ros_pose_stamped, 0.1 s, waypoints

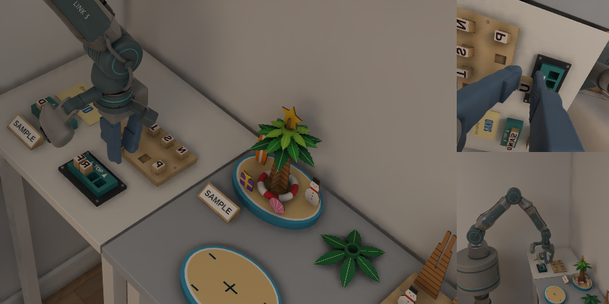R 552 -72 892, 1 0 -100, -100 3 -1, 18. Camera -76 -844 1928, 54 44 -71, 69 -72 9
pose: {position: {x: 0.5521, y: -0.0724, z: 0.8923}, orientation: {x: -0.697, y: 0.718, z: -0.003, w: 0.004}}
gripper: {position: 0.0184}

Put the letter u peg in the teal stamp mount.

pose: {position: {x: 0.5061, y: -0.0625, z: 0.8874}, orientation: {x: -0.694, y: 0.720, z: -0.002, w: 0.001}}
gripper: {position: 0.0000}
